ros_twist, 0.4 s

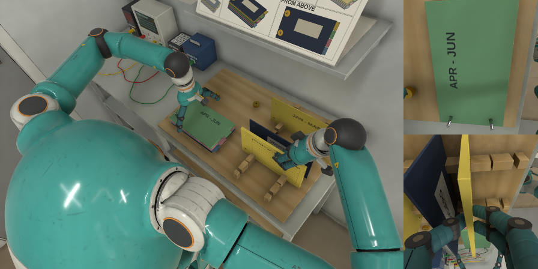R 347 -324 130, 13 49 -86, -97 26 0, 1, tips 0 -10 145, 12 8 146, -12 8 146. L 413 2 91, 8 -5 -100, -95 31 -9, 126, tips 0 88 137, 12 -89 137, -12 -88 137. Base. Camera -37 -397 786, 44 40 -81, 49 -86 -16

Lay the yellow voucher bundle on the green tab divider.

right_twist: {linear: {x: -0.001, y: 0.000, z: 0.062}, angular: {x: 0.00, y: 0.00, z: 0.00}}
right_gripper: {position: 0.000}
right_thumb: {thumb_x: 0.000, thumb_y: 0.000, thumb_z: 0.000}
right_index: {index_x: 0.000, index_y: 0.000, index_z: 0.000}
right_middle: {middle_x: 0.000, middle_y: -0.002, middle_z: 0.000}
left_twist: {linear: {x: -0.051, y: -0.073, z: 0.142}, angular: {x: -0.18, y: -0.44, z: -0.19}}
left_gripper: {position: 0.126}
left_thumb: {thumb_x: 0.000, thumb_y: 0.000, thumb_z: 0.000}
left_index: {index_x: 0.000, index_y: 0.000, index_z: 0.000}
left_middle: {middle_x: 0.000, middle_y: 0.000, middle_z: 0.000}
cmd_vel: {linear: {x: 0.000, y: 0.000}, angular: {z: 0.000}}
